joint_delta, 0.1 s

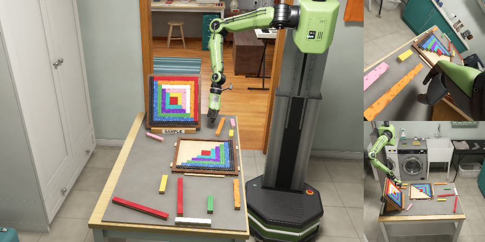R joints -56 68 101 -17 55, 230 -473 65, -9 -20 -98, 98 13 -11, 16, tips 15 25 124, 15 69 125, 6 43 74, -10 40 66. Torso joints 893. Base. Camera 1905 -302 946, -86 -18 -47, -20 98 0

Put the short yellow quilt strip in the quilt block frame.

R502498499501499501t500500500i500500500m500500500r500500500 B453502457
